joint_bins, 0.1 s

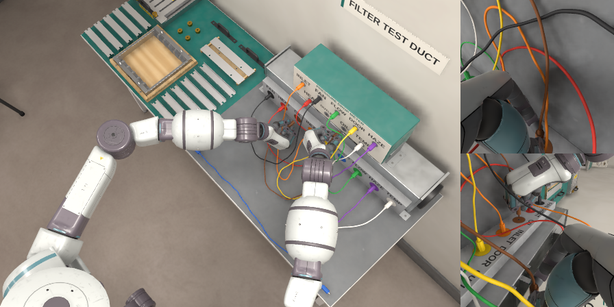R joints 132 25 -89 64 88 -35 -76, 1097 -51 211, 87 -11 -47, 1 98 -20, 0, tips 19 43 153, 25 71 155, 9 56 79. L joints 131 30 -106 70 78 -32 -75, 1077 137 53, 88 24 -42, 1 85 52, 0, tips 20 -44 152, 24 -73 154, 9 -56 79. Torso joints 269. Base. Camera 546 -370 1479, 18 37 -91, 75 -65 -12

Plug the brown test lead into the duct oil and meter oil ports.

128 128 128 128 128 128 128 0 128 126 128 128 129 128 128 128 128 128 128 128 128 128 128 128 0 128 133 131 127 123 131 128 128 127 128 128 128 128
